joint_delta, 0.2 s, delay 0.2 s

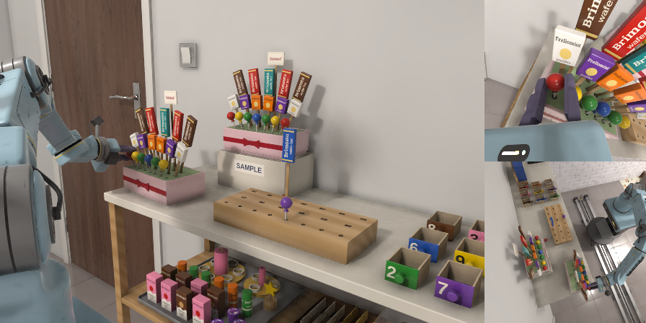R joints -63 69 -18 63 -106 55 -111, 631 537 119, 98 -2 -20, 14 -66 74, 26. Torso joints 505. Base. Camera -94 -470 391, 76 61 -25, 63 -78 1

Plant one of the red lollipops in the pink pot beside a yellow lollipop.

R500501499502498499504494 B500500500
